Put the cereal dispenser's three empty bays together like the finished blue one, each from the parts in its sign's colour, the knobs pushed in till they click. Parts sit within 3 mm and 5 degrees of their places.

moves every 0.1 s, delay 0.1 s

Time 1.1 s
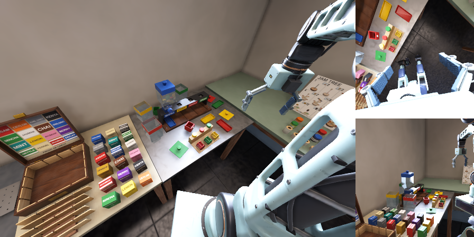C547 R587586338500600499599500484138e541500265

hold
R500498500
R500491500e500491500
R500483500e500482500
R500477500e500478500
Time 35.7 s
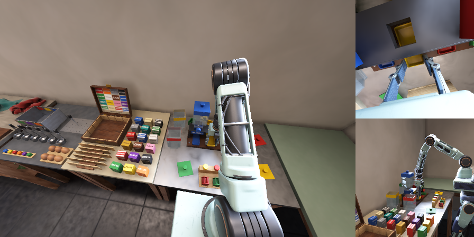C547 R561690365500600500599500486055e535544329

R501507504
hold
hold
hold
hold
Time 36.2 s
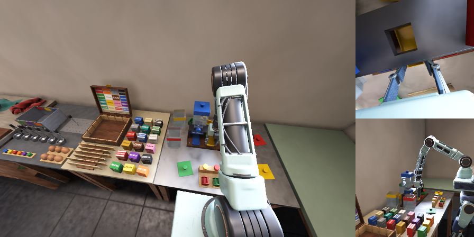C547 R561692366500600501599500485055e536546330

R500501500
R500503500
R501504500
R501505500
R500506500
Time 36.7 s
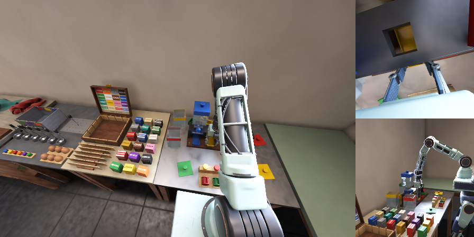C547 R562694366500600501599500485055e536546331

R499506500
R500504500
hold
hold
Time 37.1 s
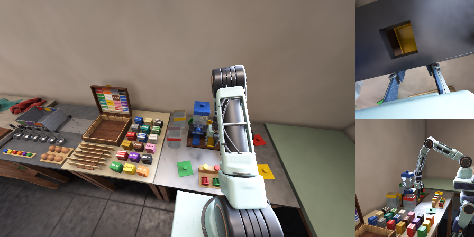C547 R562696366500600500599500485055e537548332

hold
R500501500500500500511
hold
hold
hold
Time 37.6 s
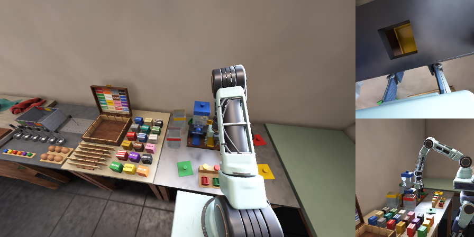C547 R562696366500600500599500485066e537548332

hold
hold
R500486500500500500513
R500471500
R501456498500498502500
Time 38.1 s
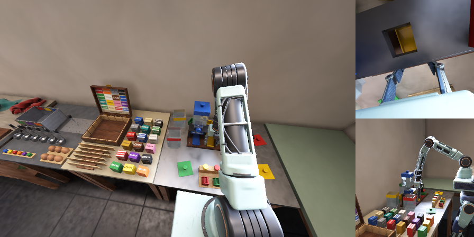C547 R562689366500600501599500485078e535544329

R502448497499495504500e498465476
R505443497499491506500
R506444498499485508500
R509449506499478509500
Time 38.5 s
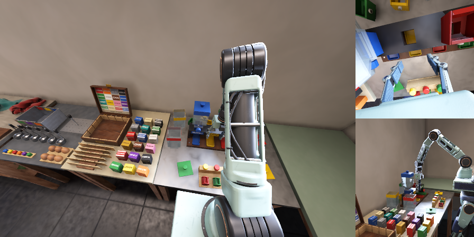C547 R563668365493600500600507496079e536531320

R511456519499471509500
R511473536501467506500
R509489552504466503500
R505501558507467502500e513533526
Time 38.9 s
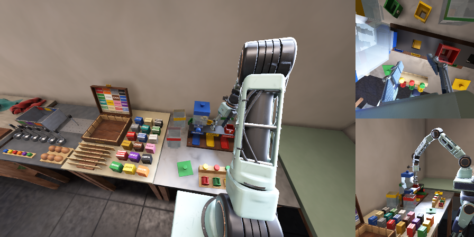C547 R568652379484599496588517545079e547531319

R502508559508468501500e512538527
R501517557507468498500e509545529
R502527551505470494500
R504538541504475490500
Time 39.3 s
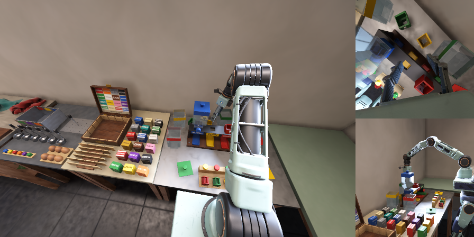C547 R569657401486599496561511578079e550545328

R505544530504480489500
R504538517504488492500
R502529508503495496500
R500521503
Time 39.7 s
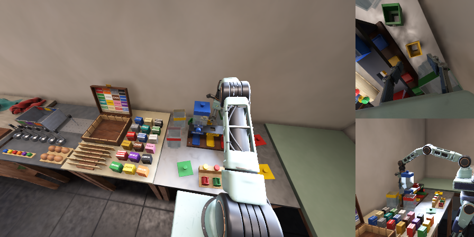C547 R571675412500600498540502592079e548565338

R500516501
R500509500
hold
hold
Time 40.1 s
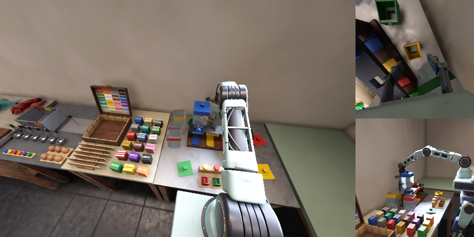C547 R571679412500600499540501592079e549568338

hold
hold
R500508500500499499500
R500516500500498499500
R499521500
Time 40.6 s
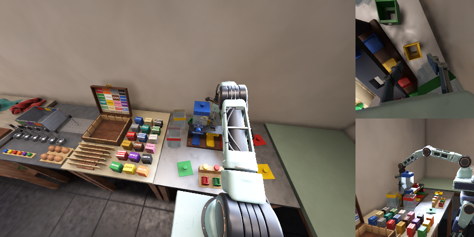C547 R571681412501600499539501592079e548570339

R500520500
R500518499
R500515500
R500509500
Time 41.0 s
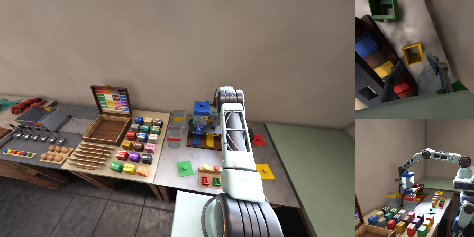C547 R571689412501600499538501592079e549575340

hold
hold
R500500500500500500470
hold
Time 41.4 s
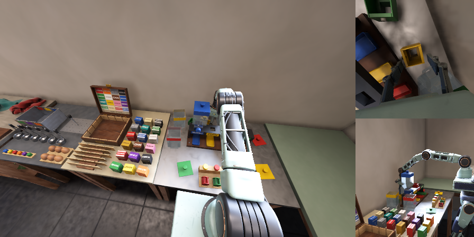C547 R571691412501600499538500592079e549576340

hold
hold
hold
hold
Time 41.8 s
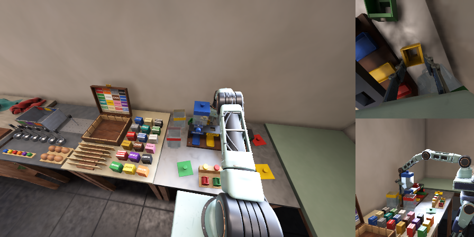C547 R571691412501600499538500592055e549576340

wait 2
R500484500
R500467499501499501500
R500451496502495502500
R501444490502492503500e502449484
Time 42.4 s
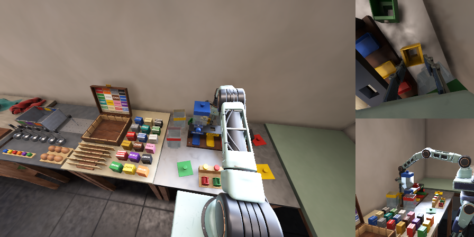C547 R571682411500600501537500593055e549565337

R501442482502491503500e502445479
R501445474502490502500e502444473
R500456465500492500500e498449471
R499468457498494498500e493455471
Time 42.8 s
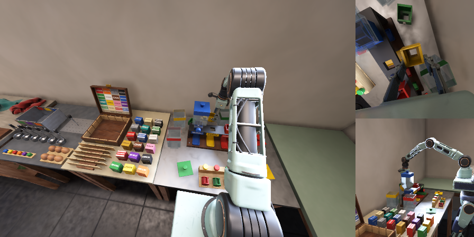C547 R571660404496600505525496597055e550545329

R498481454496494497500
R496491457495495497500
R497503472497497498500
R499512488498498499500
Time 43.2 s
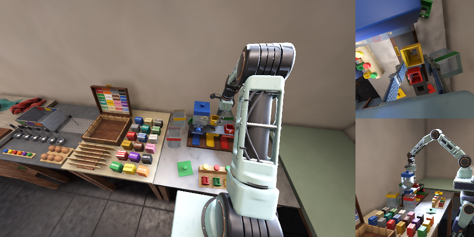C547 R570650385500600501516499599055e546529317

R500516496
R500514499
R500508500
hold
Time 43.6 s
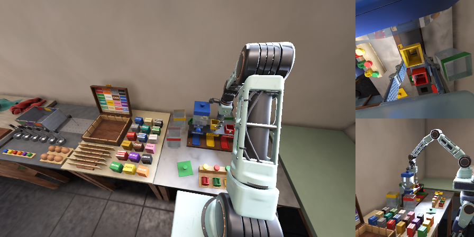C547 R570656382501600499514501599055e546530318

R500500500
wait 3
R500501500
R500503500
R500504500501501501500
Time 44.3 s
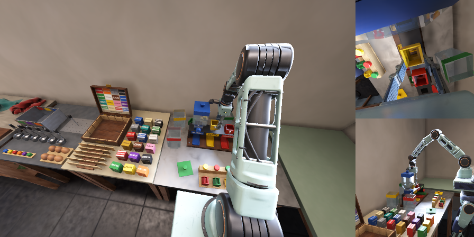C547 R570656382501600499514501599055e547530319

R500505500
R500505500500500500500
R500505500
R500504500
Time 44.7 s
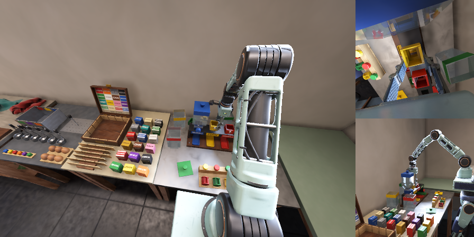C547 R569659382500600500515500599055e547531319

R500504500
R500505500
R500505500
R500504500
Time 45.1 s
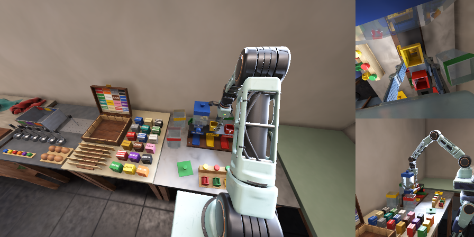C547 R569661382500600500515500599055e547532320

R500504500
R500505500
R500505500
R500503500
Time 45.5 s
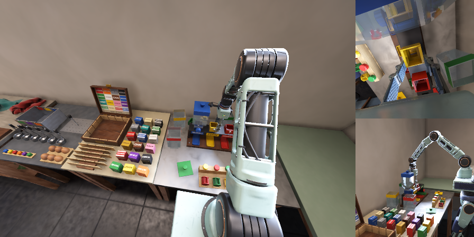C547 R569663382500600500515500599055e548534321

R500501500
hold
hold
R500500500500500500520
hold
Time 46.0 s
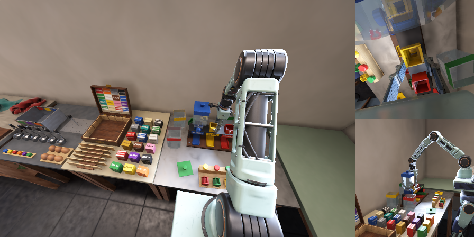C547 R569664382500600500515500599055e548534321

hold
hold
hold
hold
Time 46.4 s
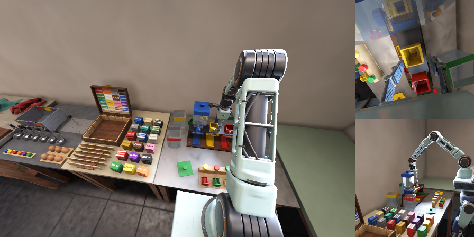C547 R569664382500600500515500599075e548534321

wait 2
R500486500
R500473502500500501460
R498471510500501503460
R495479521500503506460
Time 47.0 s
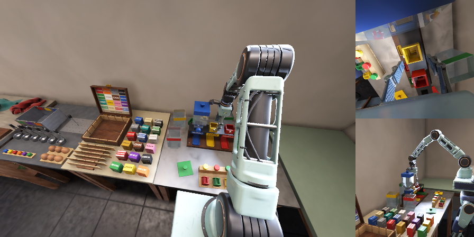C547 R569656383499600500515500599070e548531319

R491488539502505511460e512519513
R488496554504507515466
R484507560505507517500
R480517557507507517500
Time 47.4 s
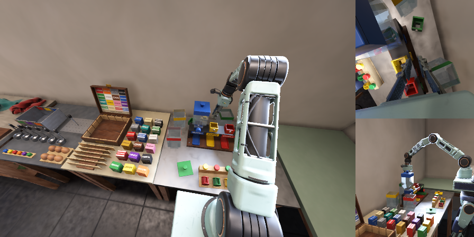C547 R564652405478598505524500597018e555544327

R471527546507508516500
R461533536507509515500
R454534524506510513500
R452533515504510512500
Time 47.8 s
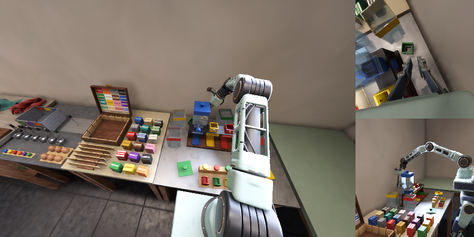C548 R551664420461591516535499594018e560558333

R461529508503507509500
R475525504502505506500
R488520501
R496516500
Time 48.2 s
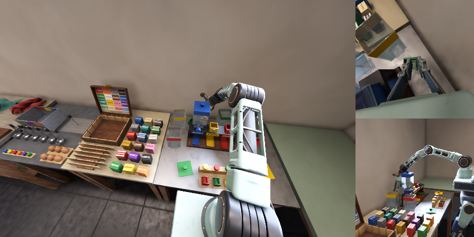C547 R536675423452585522544501590018e559566335

R499509500
hold
hold
hold
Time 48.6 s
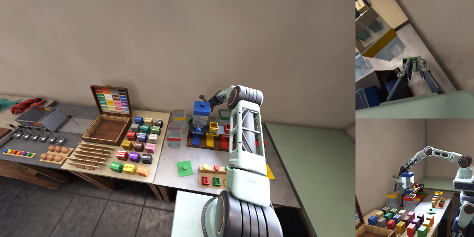C547 R536679423452585523544500590018e560569336

hold
R501511500
R501521500
R501525500
R500522500
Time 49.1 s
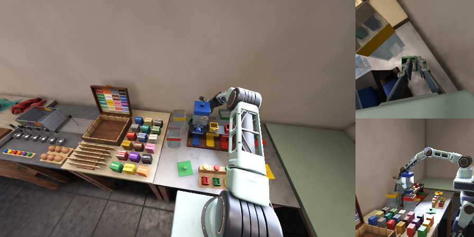C547 R536683423452585523544501590018e560572337

R500513500
hold
hold
R500500499500500500482
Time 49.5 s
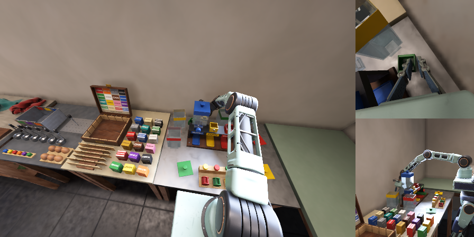C547 R536689423452585523544500590018e560577338

hold
hold
hold
hold
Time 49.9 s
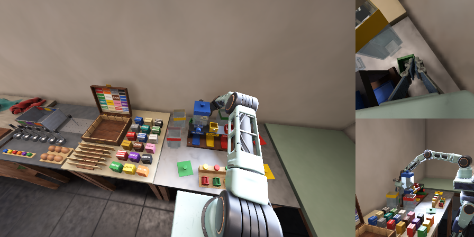C547 R536689423452585523544500590003e560577337

hold
hold
hold
R502486500500501500500e497487499
R506471499500503501500
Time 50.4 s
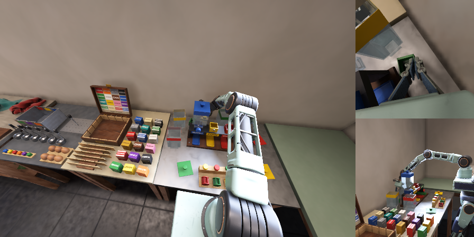C548 R537688423452585523544500590003e560575337

R520460496499508503500
R535458491497513505500
R545458487497517507500
R547460483497520507500
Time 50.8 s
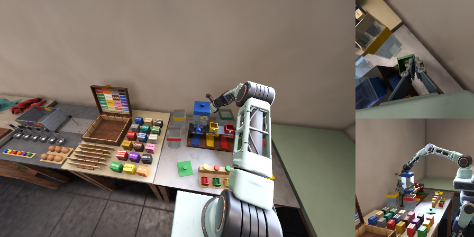C547 R550670420452582530560506580003e568559330

R547462480497520506500
R547463478498519505500
R547465475499519504500e511462469
R548466473499520502500e506462468
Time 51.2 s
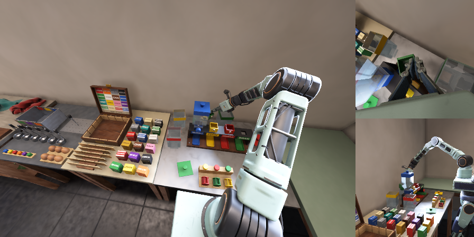C548 R568655411456580541579512560003e575546320

R547470471498520501500
R549474469498520501500
R551480467499519499500
R552487466500519497500
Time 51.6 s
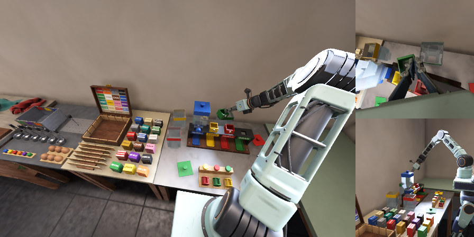C547 R593641396472580553595514529003e578528302

R552495465499519496500
R552503464498519495500
R549512464497520494500
R544519466496519493500
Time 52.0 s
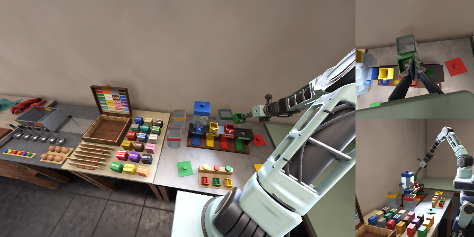C547 R615642380495582557600507499003e580522293

R531523476496513494500e504504501
R518524487497508496500e507508506
R507522496e510510504
R502516499499501499500e511509501
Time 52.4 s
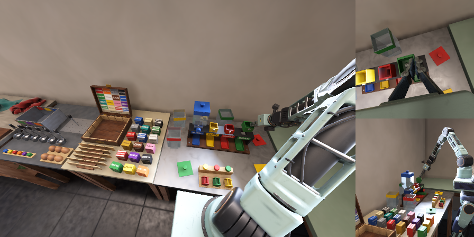C547 R625652373507584553599500485003e583525293

R500509500
hold
R499500500
hold
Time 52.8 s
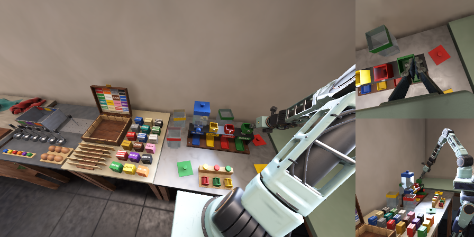C547 R625654373508585553599500485003e585526293

hold
hold
R500502500499500501500
R499504501
R499505501
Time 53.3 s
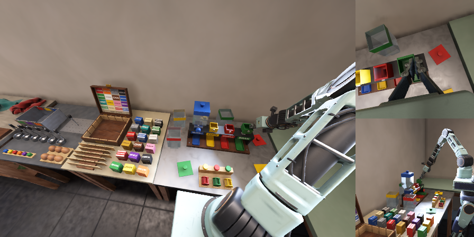C547 R625655373507585552599501485003e585527294

R500505500
R500504499
R500504500
R500504500
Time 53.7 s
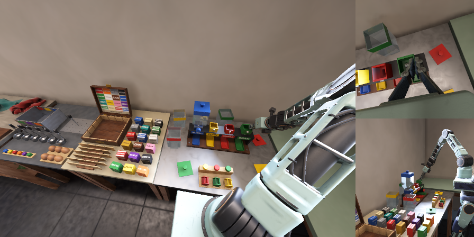C547 R624657373507585552599501485003e586528294

R500505500
R500505500
R500505500
R500505500
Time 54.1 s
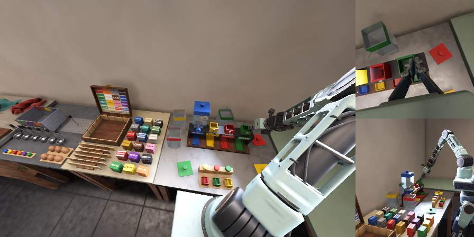C547 R624659373507585552599501485003e588529294

R500504500
R500504500
R499504500
R499503500
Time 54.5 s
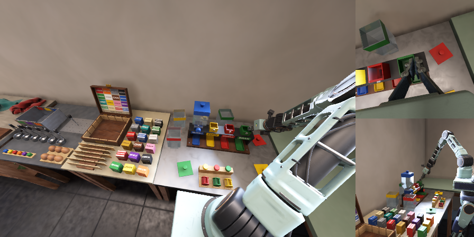C547 R624662373507585552599501485003e590531294

hold
hold
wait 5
R499501500500500500510
R499501500500500500508
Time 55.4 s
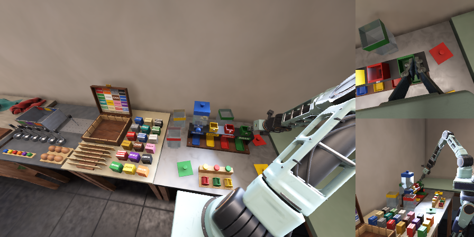C547 R624662373507585552599500485003e591531294

hold
hold
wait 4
R501499500
hold
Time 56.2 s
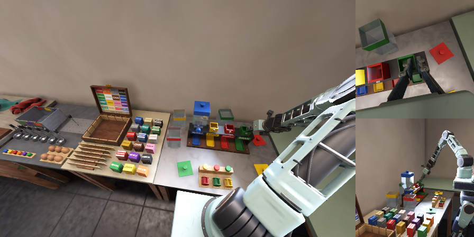C547 R624662373507585552599501485014e591531293

hold
hold
R500487500
R499475499499499500534
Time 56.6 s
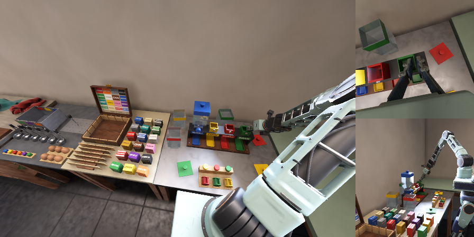C547 R624661373507585552599501485014e590531293

R493474495498495498500
R486482489496489495500
R475492478492479492500
R463502469489470490500
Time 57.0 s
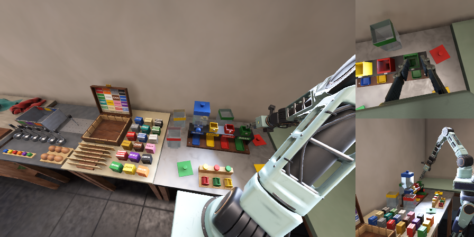C547 R618652368505588547600493503048e578522293

R455510465487464490500
R455516463486463491500
R454520463485462492500
R454521464486462492500
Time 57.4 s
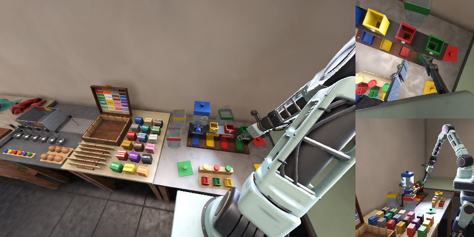C547 R601656354497595532585486551048e572518293

R453523463486462492500
R454523464487462493500e474501519
R458522466488463494500
R463520469489466495500
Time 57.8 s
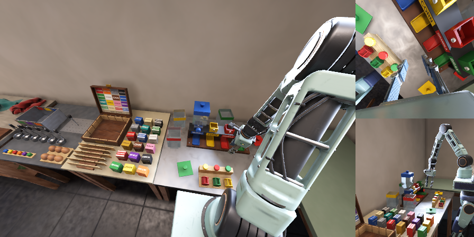C547 R578667336497600508534494594048e560518300

R471516476492476496500
R478512483496487498500
R489506491498495500500
R497502496
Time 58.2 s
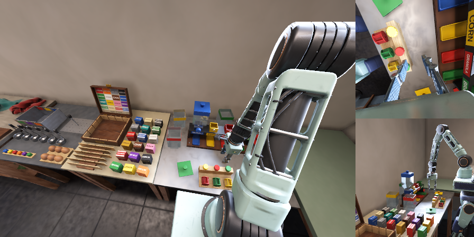C547 R569673328500600500510500600048e554519305

hold
R500500501500500500500
R500500501
B499500500
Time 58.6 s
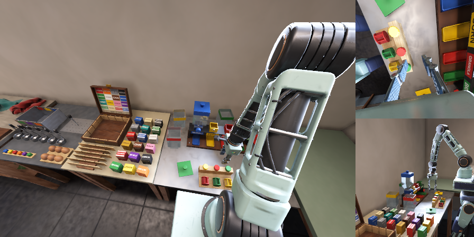C547 R569673328500600499509501600048e554519305

B491496500
B478490501
B464483502
B456479502
